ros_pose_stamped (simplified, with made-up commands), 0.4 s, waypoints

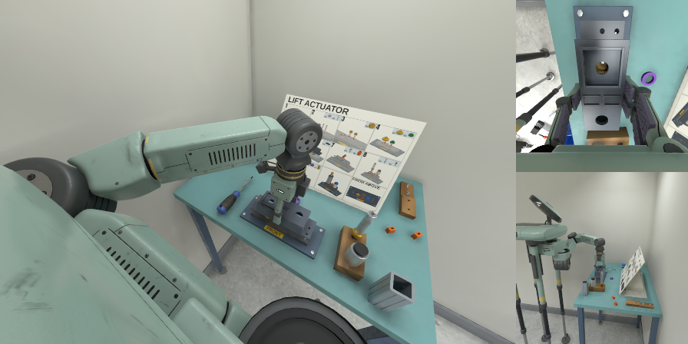R 503 138 77, 0 0 -100, 100 0 0, 59. Base. Camera 226 45 486, 62 40 -68, 54 -84 0
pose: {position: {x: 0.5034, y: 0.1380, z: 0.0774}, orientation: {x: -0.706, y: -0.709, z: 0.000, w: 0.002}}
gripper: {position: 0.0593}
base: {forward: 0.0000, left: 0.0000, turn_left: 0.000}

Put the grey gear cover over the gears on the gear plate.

pose: {position: {x: 0.5041, y: 0.1381, z: 0.0653}, orientation: {x: -0.706, y: -0.709, z: -0.002, w: 0.002}}
gripper: {position: 0.0499}
